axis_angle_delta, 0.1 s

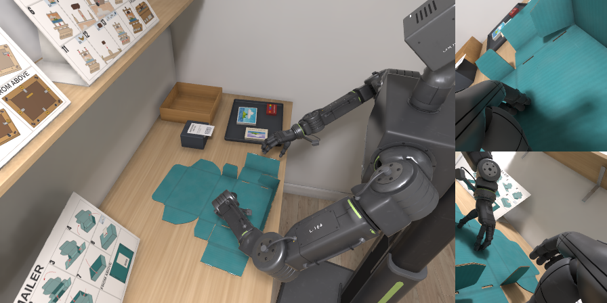R 403 -192 933, 36 33 -87, 68 55 48, 74, tips 13 -4 105, 18 82 105, 3 83 105, -11 83 102, -23 80 90. L 485 50 813, 1 -2 -100, -27 96 -2, 81, tips 14 8 103, 18 -89 104, 3 -89 105, -11 -90 102, -24 -88 86. Base. Camera 252 688 1763, 27 -68 -69, -93 -38 1

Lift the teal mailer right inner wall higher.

right position: 1.4 -1.8 -0.1; rotation: 0.50 -0.49 0.72 11.2; gripper: 7.4; thumb: 0.0 -0.1 0.0; index: 0.0 0.0 0.0; middle: 0.0 -0.1 0.0; ring: 0.0 0.0 0.0; little: 0.0 0.3 -0.2
left position: -0.2 0.2 -0.8; rotation: 0.81 0.57 -0.12 1.5; gripper: 8.1; thumb: 0.0 -0.1 0.0; middle: 0.1 0.4 0.2
